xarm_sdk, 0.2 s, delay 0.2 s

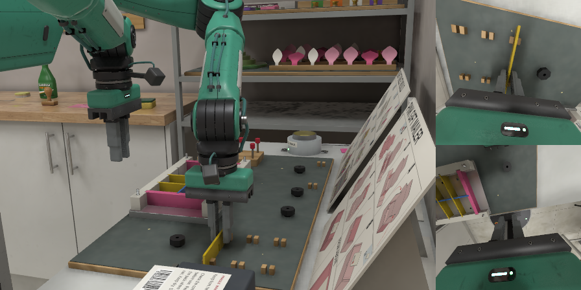R 357 -40 999, -1 0 -100, -1 -100 0, 17. L 549 -44 858, 0 0 -100, -100 0 0, 12. Base. Camera 800 -799 1231, -31 92 -25, 95 31 -4
right.set_servo_cartesian([357.4, -40.3, 999.2, 179.8, 0.4, -0.3])
right.set_gripper_position(130)
left.set_servo_cartesian([548.7, -44.3, 858.2, 179.9, -0.1, -90.1])
left.set_gripper_position(89)
base.move(0.0, 0.0, 0.0)

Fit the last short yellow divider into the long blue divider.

right.set_servo_cartesian([357.3, -40.3, 999.2, 179.8, 0.4, -0.3])
left.set_servo_cartesian([548.7, -44.7, 860.8, 179.8, -0.1, -90.1])
left.set_gripper_position(2)
base.move(0.0, 0.1, 0.0)
